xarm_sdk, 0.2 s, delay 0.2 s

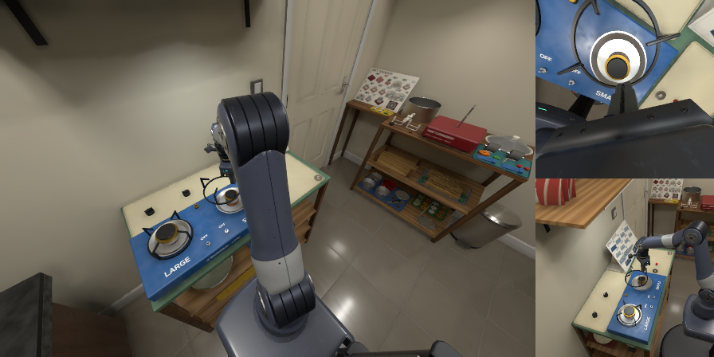R 493 -125 198, 0 0 -100, 71 -70 0, 4. Base. Camera 3 101 729, 54 -46 -71, -64 -76 0
arm.set_servo_cartesian([492.6, -125.0, 198.3, 179.8, -0.1, 45.2])
arm.set_gripper_position(27)
base.move(0.0, 0.0, 0.0)

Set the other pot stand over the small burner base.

arm.set_servo_cartesian([457.0, -142.6, 157.3, 179.9, 0.0, 45.2])
arm.set_gripper_position(0)
base.move(0.0, -0.2, 0.0)
